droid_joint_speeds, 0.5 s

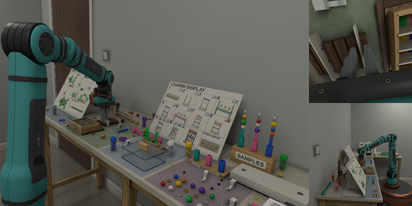R joints -28 2 110 0 68 -57, 586 281 844, 0 0 -100, -100 9 0, 14. Base. Camera -167 -714 1233, 74 63 -23, 65 -76 5

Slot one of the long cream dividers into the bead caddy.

[0.00, 0.01, 0.01, 0.00, -0.01, 0.00, 1.00, 0.000, 0.000, 0.000]
